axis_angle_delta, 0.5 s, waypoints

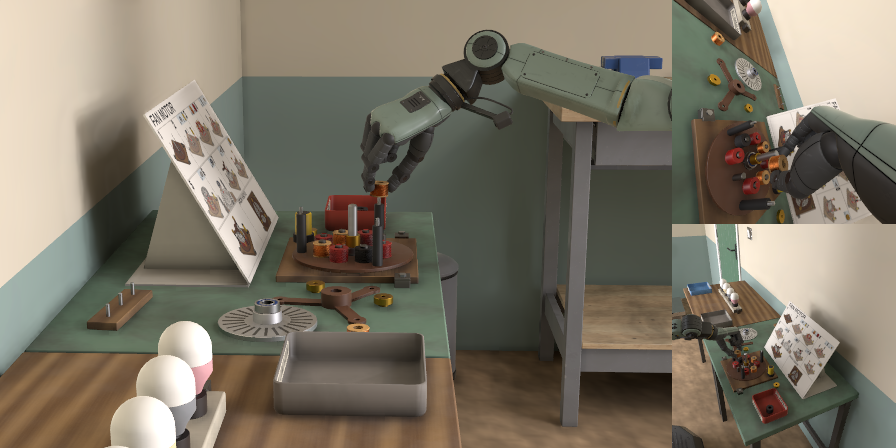R 523 -98 135, 36 -26 -90, 79 60 15, 13, tips 19 33 148, 21 77 150, 9 54 75, -13 52 67. Base. Camera 529 1663 511, 4 -97 -25, -100 -4 -1

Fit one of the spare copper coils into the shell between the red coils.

position: -0.6 -0.7 -5.5; rotation: -0.11 0.35 -0.93 0.8; gripper: 0.0; thumb: 0.2 1.5 -0.4; index: 0.2 -1.4 -0.4; middle: 0.0 0.0 0.0; ring: 0.0 -0.1 0.1
base: 0.0 0.0 0.0
